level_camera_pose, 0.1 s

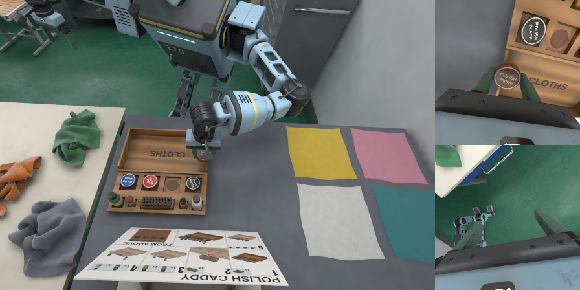R -632 566 866, 0 100 0, -92 0 39, 110. L -18 683 400, 1 100 0, -100 1 3, 53. Base. Camera 770, 4 84 54, 100 -4 0
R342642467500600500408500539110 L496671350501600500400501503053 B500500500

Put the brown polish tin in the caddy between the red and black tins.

L488671344500600499400500503045
